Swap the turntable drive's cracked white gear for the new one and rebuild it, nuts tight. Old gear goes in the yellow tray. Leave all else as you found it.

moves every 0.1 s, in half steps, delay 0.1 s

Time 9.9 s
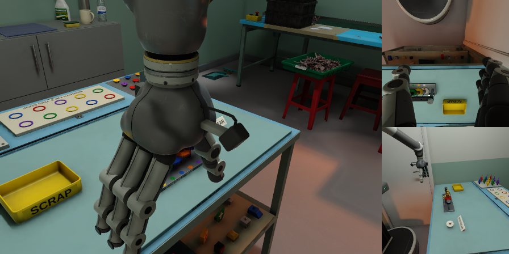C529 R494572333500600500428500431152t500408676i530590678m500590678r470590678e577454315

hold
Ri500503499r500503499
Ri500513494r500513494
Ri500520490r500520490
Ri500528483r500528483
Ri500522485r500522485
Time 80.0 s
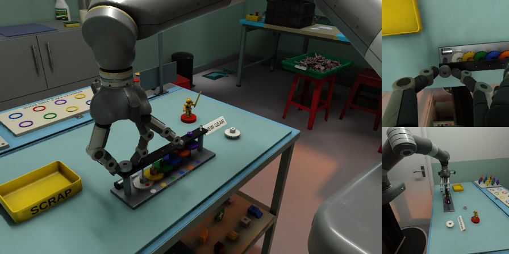C529 R466594385500600499571500570026t500474676i530623658m500523677r470623658e558500412

R500498500502402501500t500508498i500492506m500490497r500492506
R500500500500402500500i500492506r500492506e500500500
R502500501500402500500i500492505r500492506
R502498501500402500500i500492505r500492505e500500500
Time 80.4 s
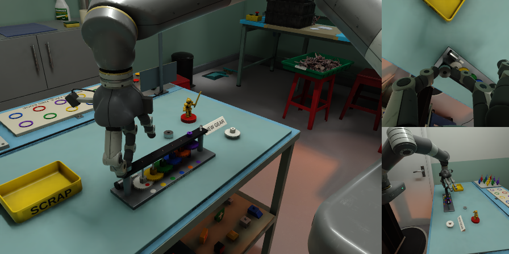C529 R466594384500600500504500600024t500474676i530613666m500522677r470614666e558500412

R502500501500404500500i500492505r500492505
R502500501500404500500i500492505r500492505e500500500
R502498501500402500500i500492505r500492505
R502500501500402500500i500492504r500493504e500500500
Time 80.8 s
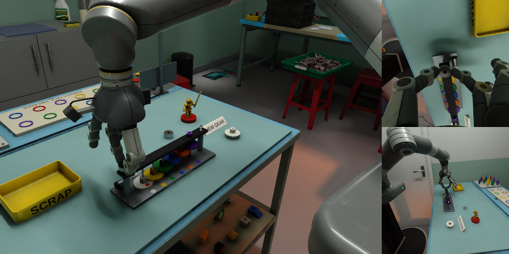C529 R466594384500600500435500576024t500475676i530604672m500522677r470604672e558500412

R502500501500404500500i500492504r500496502
R502500501500404500500e500502500
R502500501502402501500r500498500
R502500501502402501500e500500500
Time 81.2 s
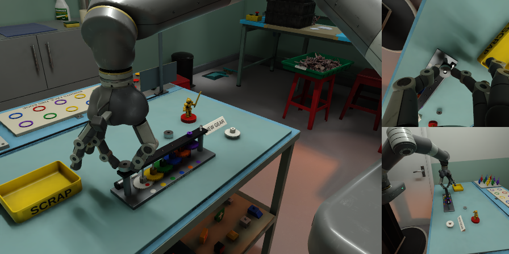C529 R466594384500600500401500512024t500475676i530596676m500522677r470599675e558500412

R502500501501404498500r500497501
R501500503501404498500e499502502
R501500503500402500500
R501500503500402500500e502502501
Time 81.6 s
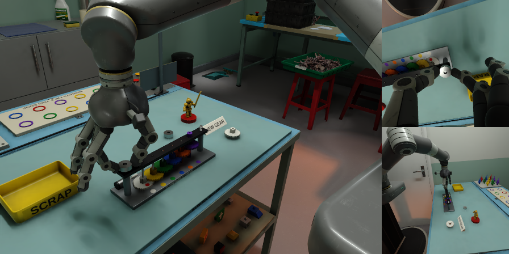C529 R466594384500600500419500442024t500475676i530595676m500522677r470596676e557500412

R502500501500404500500
R500500500500404500500e500500500
R500500500500402500500
R502500501500402500500e500500500
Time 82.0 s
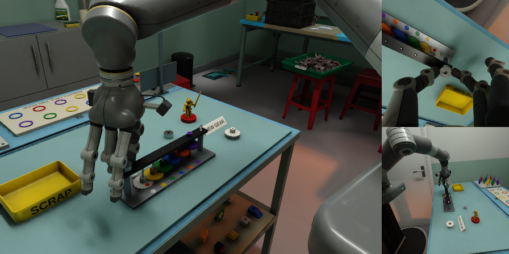C529 R466594384500600499480499402024t500476676i530595676m500523677r470595676e558500412

R502500501502402501500
R500500500502404501500e500500500
R500500500500404500500
R502500501500402500500e500500500
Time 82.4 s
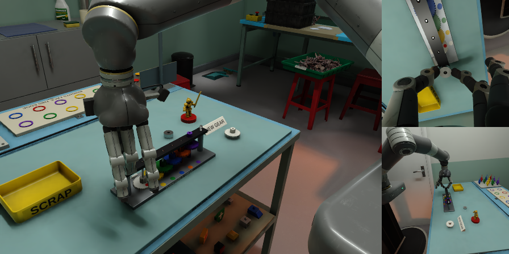C529 R466594384500600500551500414024t500475676i530595676m500522677r470595676e558499412

R502500501502404501500t500503499m500494498
R502500501502408501500t500501500m500499500e500502500
R500500500500446500500t500499500m500502500
R500500500500520500500t500498500m500503500
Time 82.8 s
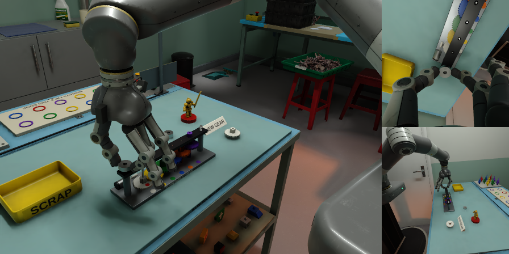C529 R466594384500600500594500466025t500474676i530595676m500523678r470595676e558499412

R500500500500576500500t500497500m500504500e499500502
R500498500500596500500
R500500500500596500500t500497500i500507497m500502500r500507497e500502500
R500500500500596500500i500516491r500516491
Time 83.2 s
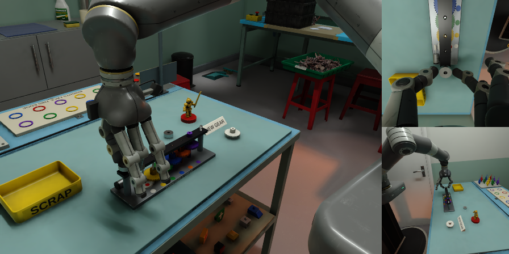C529 R466594385500600500563500422032t500472676i530595676m500527678r470596676e558499412

R500500500500596500500i500517490r500517490e500500500
R500498500500596500500i500516490r500516489
R500500500498594499500i500514490m500501501r500514490e499502502
R500500500500594500500i500511491r500511492
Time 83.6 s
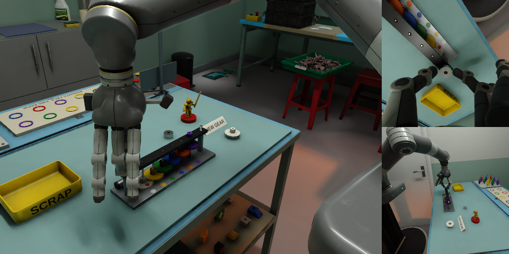C529 R466594384500600500495500400034t500470676i530615665m500527678r470615665e558499411

R500500500500596500500i500507494r500507494e501504503
R501500498500596500500i500504496r500503497
R500500500500594500500r500501499e502502501
R500500500500594500500r500503497
